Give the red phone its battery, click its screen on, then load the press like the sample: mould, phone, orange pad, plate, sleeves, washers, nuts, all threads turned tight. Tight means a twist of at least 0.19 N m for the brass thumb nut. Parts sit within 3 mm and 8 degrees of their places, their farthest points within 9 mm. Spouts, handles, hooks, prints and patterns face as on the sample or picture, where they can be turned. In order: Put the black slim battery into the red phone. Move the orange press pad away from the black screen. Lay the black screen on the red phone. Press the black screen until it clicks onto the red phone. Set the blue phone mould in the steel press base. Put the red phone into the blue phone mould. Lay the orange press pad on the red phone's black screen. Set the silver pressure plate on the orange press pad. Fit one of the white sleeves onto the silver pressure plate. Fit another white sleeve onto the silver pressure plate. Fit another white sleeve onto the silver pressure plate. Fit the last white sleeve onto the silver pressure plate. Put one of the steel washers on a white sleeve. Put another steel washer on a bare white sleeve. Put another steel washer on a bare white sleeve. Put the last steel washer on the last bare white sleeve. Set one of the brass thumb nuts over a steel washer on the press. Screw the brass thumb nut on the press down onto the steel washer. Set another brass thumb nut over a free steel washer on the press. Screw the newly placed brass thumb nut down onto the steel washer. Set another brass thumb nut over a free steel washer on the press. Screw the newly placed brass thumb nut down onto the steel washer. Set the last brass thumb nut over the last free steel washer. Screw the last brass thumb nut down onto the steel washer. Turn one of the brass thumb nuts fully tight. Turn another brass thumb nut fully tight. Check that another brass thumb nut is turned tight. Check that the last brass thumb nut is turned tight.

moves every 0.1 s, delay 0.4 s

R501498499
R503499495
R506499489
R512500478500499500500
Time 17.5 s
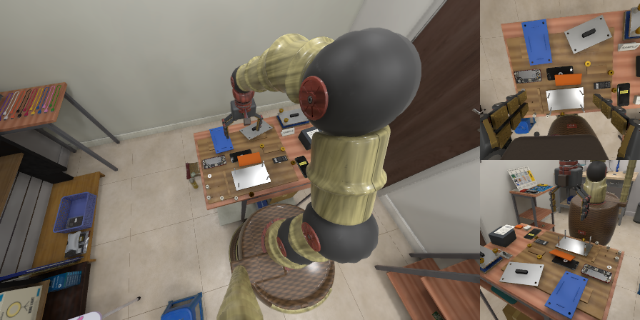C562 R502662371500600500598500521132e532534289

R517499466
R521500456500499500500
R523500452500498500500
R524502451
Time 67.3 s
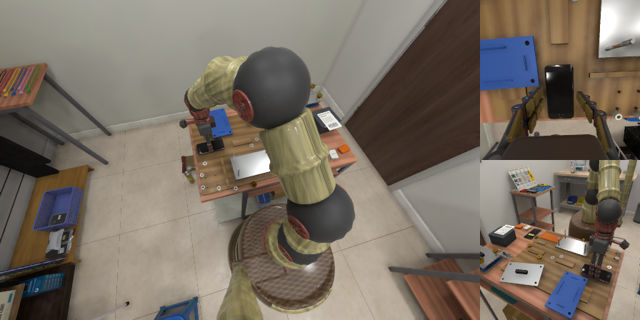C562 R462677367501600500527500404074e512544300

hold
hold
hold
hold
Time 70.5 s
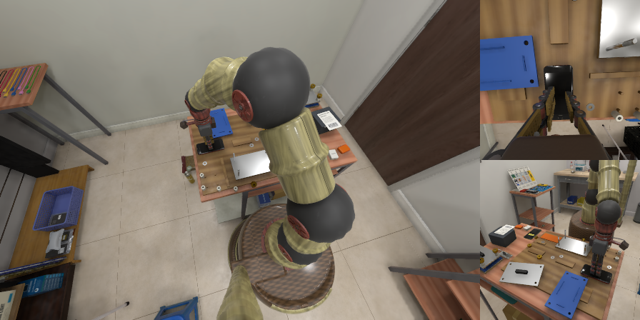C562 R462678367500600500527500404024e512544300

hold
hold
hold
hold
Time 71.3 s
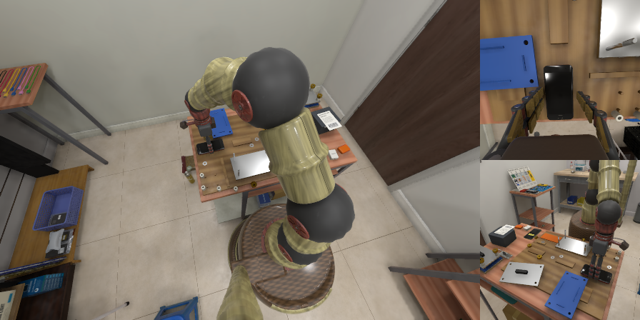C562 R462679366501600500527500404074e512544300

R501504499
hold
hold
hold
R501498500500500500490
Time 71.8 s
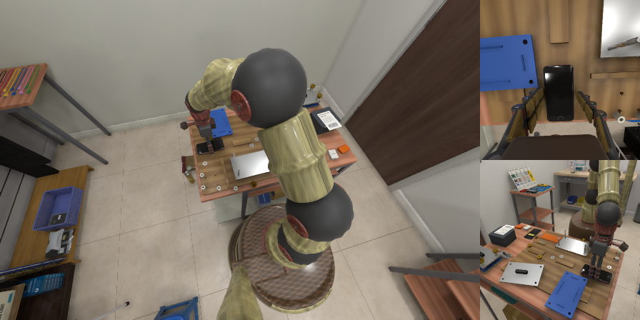C562 R462680367501600500527500404074e511545301

hold
hold
hold
hold
hold
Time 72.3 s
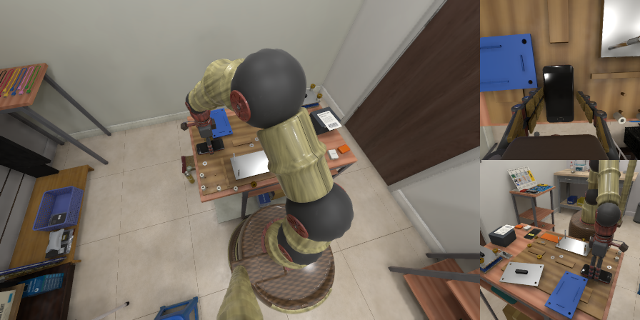C562 R462681367501600500527500404074e511545301

hold
hold
R502497499
R502496499
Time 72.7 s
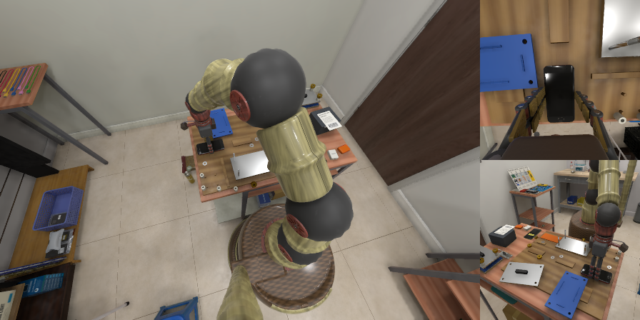C562 R462681367501600500527500404066e511545301

R502495499
R503494500
R504495500
R504496500
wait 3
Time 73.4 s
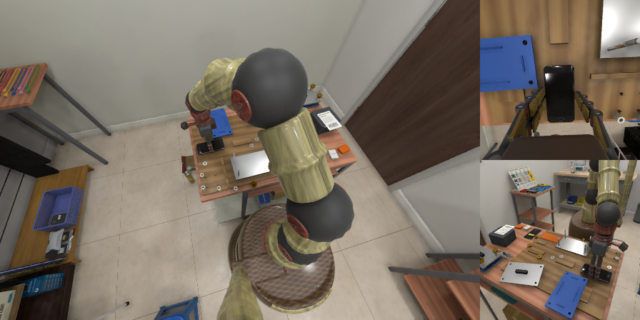C562 R462680367501600500527500404066e512545301

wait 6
R499498499
R497499498
R498501498
R500503499500500500508
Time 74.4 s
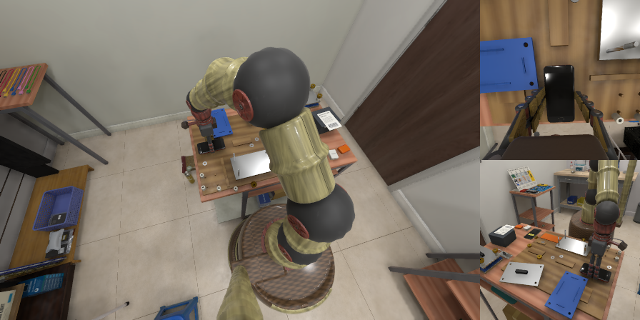C562 R463679367501600500527500404066e512545300

hold
R501499500
hold
hold
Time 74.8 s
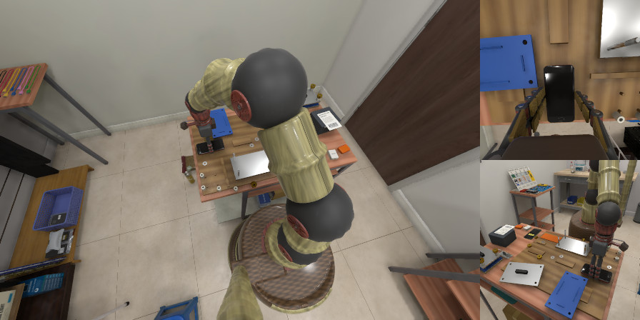C562 R462680366501600500527500404066e511545301

hold
hold
hold
R501491499
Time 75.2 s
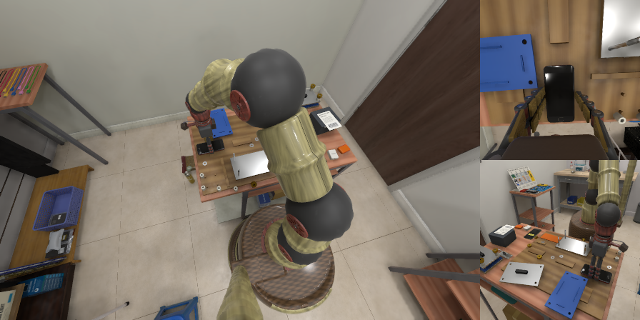C562 R462681367501600500527500404070e511545301

R501483501501498501540
R503477508501490501540
R506477515500480500540
R508484527499467500540
R509493536499456500540
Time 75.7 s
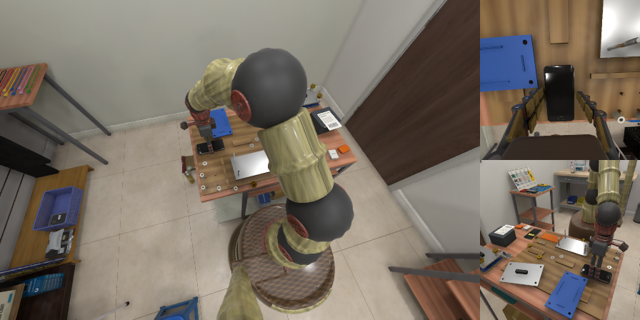C562 R462679367501600500527500404074e511545301

R511499542500450500540
R512499543501447500540
R512497543501447500533
R512497541501448500500
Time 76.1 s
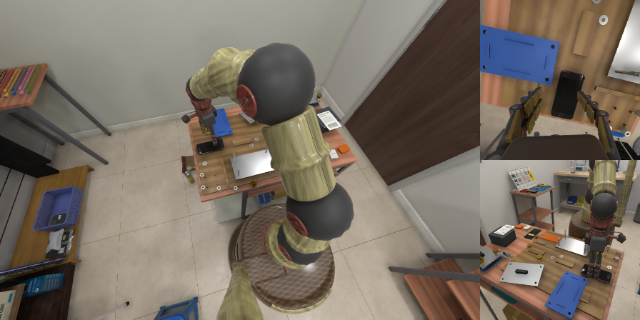C562 R464671375500600500559500419082e513544302

R511499536501455500500
R508499529501463500500
R506501518501476499500
R503504509501488500500
